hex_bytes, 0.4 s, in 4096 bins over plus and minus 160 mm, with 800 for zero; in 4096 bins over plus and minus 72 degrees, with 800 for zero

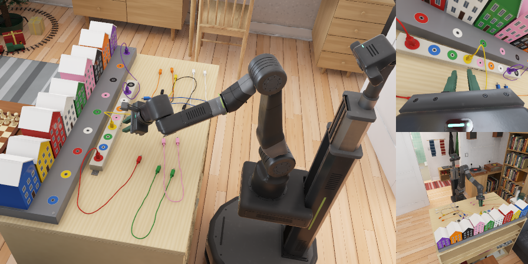R -193 1012 1041, -58 75 33, -5 -44 90, 24. Base. Camera 1962, 5 70 71, 100 -7 0

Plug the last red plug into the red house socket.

7EC6486F370761D490C86800800800
